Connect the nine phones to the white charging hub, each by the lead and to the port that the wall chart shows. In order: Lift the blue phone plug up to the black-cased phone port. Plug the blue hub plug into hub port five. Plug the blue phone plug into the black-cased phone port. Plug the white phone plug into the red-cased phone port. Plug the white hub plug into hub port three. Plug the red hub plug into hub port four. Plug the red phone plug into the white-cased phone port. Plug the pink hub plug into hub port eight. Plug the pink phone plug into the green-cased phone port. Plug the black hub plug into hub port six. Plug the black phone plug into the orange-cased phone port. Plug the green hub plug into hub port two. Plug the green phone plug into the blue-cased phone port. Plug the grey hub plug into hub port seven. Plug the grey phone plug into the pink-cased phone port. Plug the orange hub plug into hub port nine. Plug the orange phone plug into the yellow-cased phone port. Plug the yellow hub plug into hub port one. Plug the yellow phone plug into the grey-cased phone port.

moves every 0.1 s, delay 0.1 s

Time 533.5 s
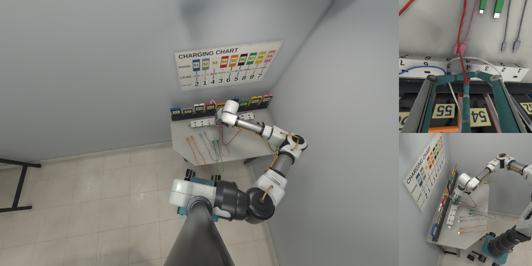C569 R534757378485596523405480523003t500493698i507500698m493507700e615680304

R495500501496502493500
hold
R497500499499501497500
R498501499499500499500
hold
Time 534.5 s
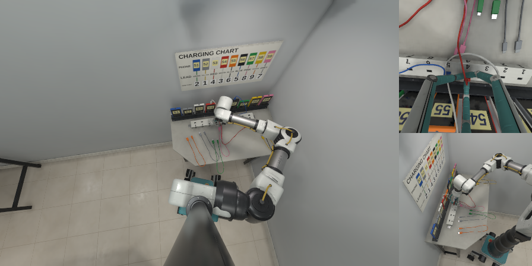C569 R534757379495598517404491526003t500493698i507499698m493507700e609678311

R498501502496506499500t500520492m527481486
R498502502496507499500i474490488
R498502501497503500500m526481486
R499503500499499500500
R498503499500499500500
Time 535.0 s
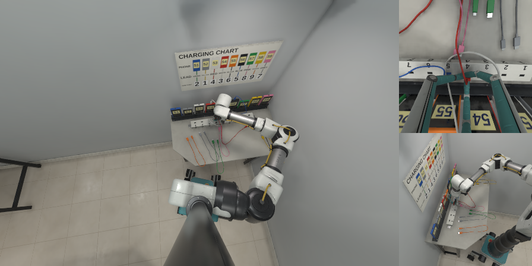C569 R534757379497599513406493533003t500493698i507498698m495507699e607678313

R498504499500503500500
R498504499500503500500
R498504499500500500500
R498504499500497500500
hold
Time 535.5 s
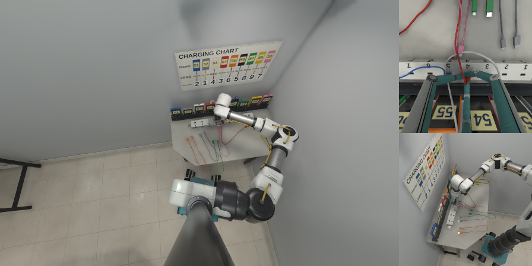C569 R534758380497599513406493534003t500493698i507498698m495507699e607678313

hold
Rt500517492
Ri474496489m521482488
Rt500516493
hold
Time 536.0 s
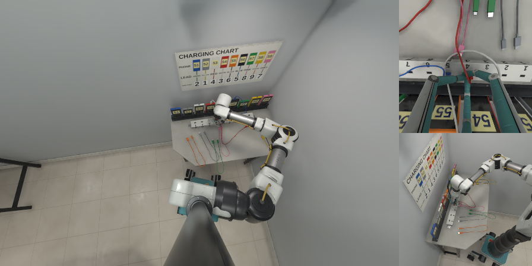C569 R534758380497599513405493532000t500498696i507492696m500506697e607678313

Rt500513495i475498491m518484490
R499501498t500510496i479500493m514486492
Rt500508497i482501495m511487494
R499500498t500507498i484502496m509488495
R499499497t500505499i485503497m508489496
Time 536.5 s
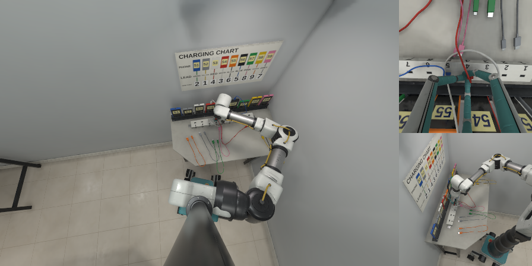C569 R534758379497599513405493532000t500498697i508493697m500506697e607678313

Rm507490496
Ri486503497
Rm507490496
Ri486504497
Rt500504499m507490497
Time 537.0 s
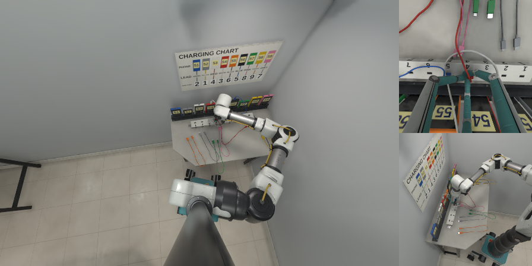C569 R534758379497599513405493532000t500498697i508493698m500506698e607678312

Ri487503497m506490497
R498500499t500501499i490505498m503492498
R497500498t500496501i496508501m498496500
R496499497t500488502i504513502m489501501
R496498497t500493502i502507502m494500501
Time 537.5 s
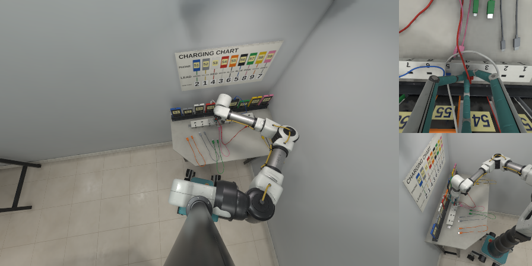C569 R534758379497599512405493532000t500498698i508494698m497504699e607678312

R496498498t500490501i504508500m492503500
R497498499t500493500i505506500m494504500
Ri504506500
hold
Rm499500500
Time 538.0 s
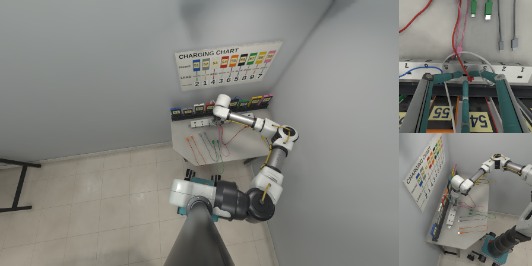C569 R533758378497599512405493532021t500483699i515508700m485509699e607678312

hold
hold
R498499499500499500500t500502499i497498499m503498499
R497499499500497500500t500507498i490494497m510495497
R496499499500496499500t500502499i497498499m503498499
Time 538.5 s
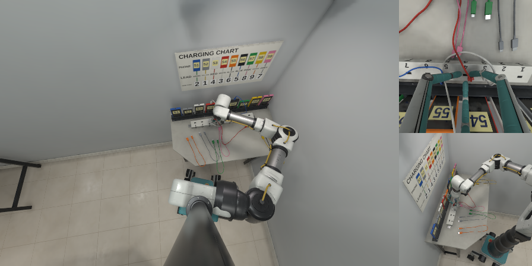C569 R533758378497599512405493531018t500484699i513508699m487507699e607678312

R495499499500495499500t500507498i492495497m508496497
R494499499500495499500t500497502i505504502m495503502
R494499498500494499500t500496502m495504502
R495499498500494499500i506506503m494505503
R496499499501495499500i502501500m499501500
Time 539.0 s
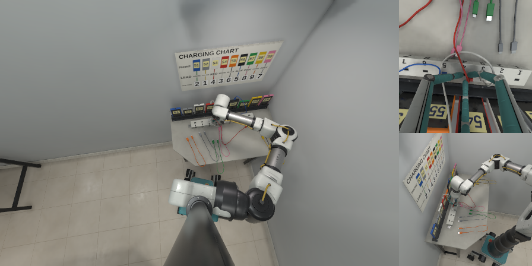C569 R531758378497599512403494525017t500486699i513507699m487507699e606678313

R497499499i500499500
R497499499500499500500i499499499
hold
hold
hold
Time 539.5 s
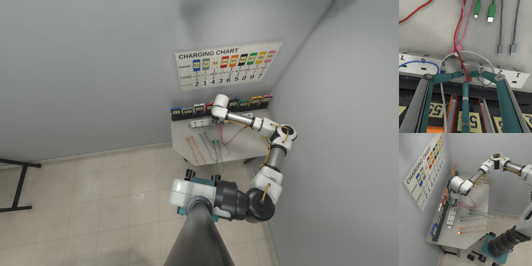C569 R530758378497599512402494521019t500484700i514508699m486508699e605678314

R498499499t500496500i503502500m497501500
R496499498
R494499498t500498500
R493499497501500500500
R495499498504500501500
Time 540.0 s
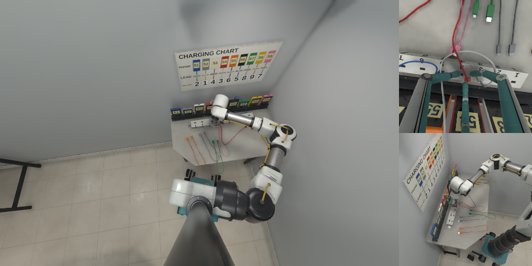C569 R529758377497599512402494521026t500481700i516510699m483509699e605678314

R497499498507500501500
R499499498511500502500
R499498497514501503500
R499499497515501504500e520510481
R499499497516501504500
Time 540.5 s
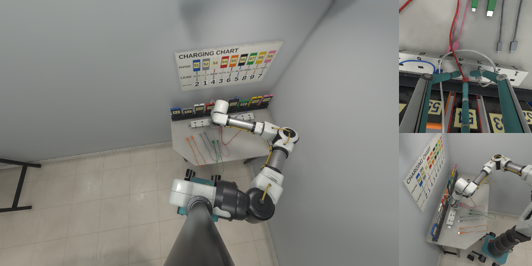C569 R528757378494596528403488520026t500481700i516510699m483509699e610681309

R498499498515500504500
R498500497515500504500
R499499497516500504500
R499500497516500504500
R499500498515500503500
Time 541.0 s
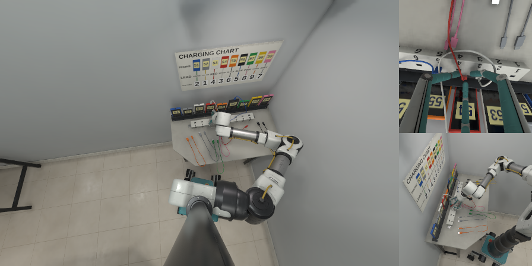C569 R528757378489588547404479517026t500481700i516510699m483509699e615686303

R498500498512500502500
hold
R498499499504500501500
hold
hold
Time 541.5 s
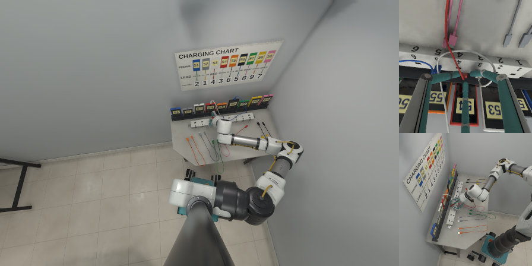C569 R527756379487581558404474514026t500481700i516510699m483509699e618691297

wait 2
R500500500
hold
R501501501t500505498i495497498m506497498
R500500501t500501500i499499500m501500500
R500500501
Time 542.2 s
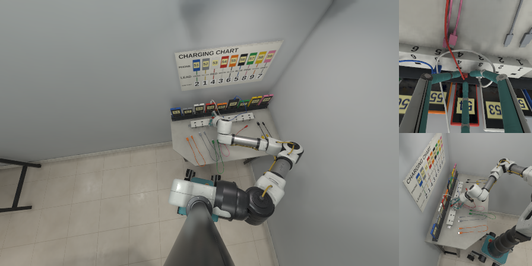C569 R527757379486580558404474514023t500482699i515509699m485509699e618691296

Ri502501501
Rt500502500i499499500m501499500
Rt500505500i496498500m504498500
Rt500505500
Rt500505500i496498500m503498500
